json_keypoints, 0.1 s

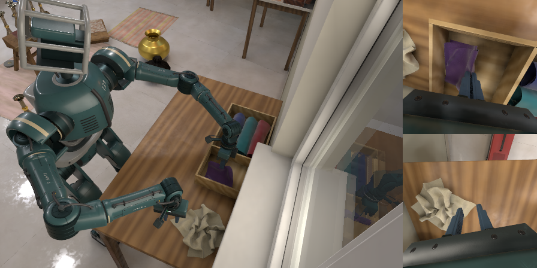R 509 -177 118, -1 0 -100, -98 -21 1, 31. L 595 154 72, 0 -18 -98, 1 98 -18, 3. Base. Camera 720 -558 1102, -21 62 -76, 92 39 6
{"right": {"points": [509.9, -176.1, 238.2, 534.2, -171.2, 118.1, 484.2, -182.1, 118.4]}, "left": {"points": [594.8, 175.0, 190.5, 595.1, 165.2, 70.4, 595.0, 142.8, 74.4]}, "base": [0.0, 0.0, 0.000]}

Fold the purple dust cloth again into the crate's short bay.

{"right": {"points": [509.9, -176.0, 238.2, 534.2, -171.1, 118.1, 484.2, -182.0, 118.4]}, "left": {"points": [596.0, 183.6, 184.2, 596.1, 172.5, 64.2, 595.9, 149.7, 68.5]}}
